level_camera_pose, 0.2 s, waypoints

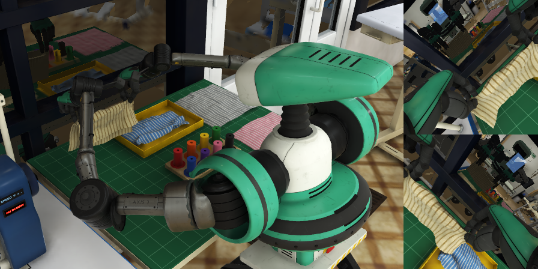R -209 768 1305, -9 99 10, -84 -13 52, 0, tips 15 41 123, 23 54 125, 6 54 124, -10 43 56, -22 42 51. L -339 767 1167, -10 99 10, 56 14 -82, 0, tips 17 -40 123, 24 -54 125, 6 -54 124, -10 -43 56, -22 -42 51. Base. Camera 1764, 2 57 82, 100 -4 0
R448692576491599510416487552000t500500500i500500500m500500500r500500500l500500500 L415692542490599510556514418000t500500500i500500500m500500500r500500500l500500500 B500500500

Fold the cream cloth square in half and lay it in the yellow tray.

R453693581491599510416487552000t502517493i498491497m499492496r499500501 L420693547490599510556514418000t501485493i497510496m500508496l501501500
